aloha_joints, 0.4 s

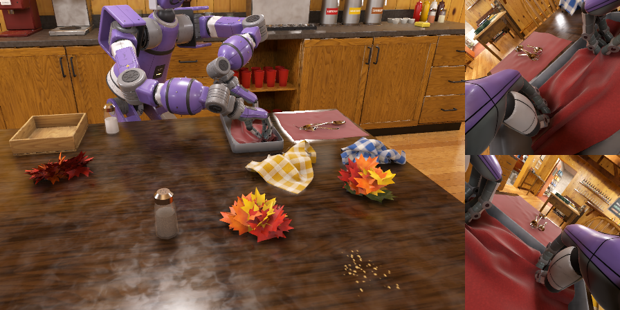R joints 97 31 -62 65 102 -48 -49, 670 -74 773, 14 27 -95, 45 84 31, 0, tips 16 44 122, 21 56 125, 4 57 125, -12 53 122. L joints 129 11 -112 99 60 -92 131, 536 15 771, 2 1 -100, -79 -61 -2, 0, tips 16 -45 122, 22 -57 125, 5 -55 124, -13 -54 122. Torso joints 293. Base. Camera 1350 -999 1258, -59 68 -44, 75 66 0
[2.254, 0.193, -1.962, 1.734, 1.055, -1.603, 2.282, 0.00, 0.016, -0.045, 0.122, 0.022, -0.057, 0.125, 0.005, -0.055, 0.124, -0.013, -0.054, 0.122, 1.685, 0.546, -1.087, 1.131, 1.783, -0.830, -0.864, 0.00, 0.016, 0.044, 0.122, 0.021, 0.056, 0.125, 0.004, 0.057, 0.125, -0.012, 0.053, 0.122, 0.293, 0.000, 0.000, 0.000]

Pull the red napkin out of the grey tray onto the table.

[2.270, 0.193, -1.942, 1.741, 1.081, -1.621, 2.266, 0.00, 0.018, -0.061, 0.114, 0.021, -0.045, 0.120, 0.004, -0.052, 0.122, -0.013, -0.054, 0.122, 1.701, 0.571, -1.095, 1.167, 1.768, -0.847, -0.823, 0.00, 0.016, 0.054, 0.118, 0.020, 0.047, 0.122, 0.004, 0.052, 0.123, -0.012, 0.053, 0.122, 0.293, 0.000, 0.000, 0.001]
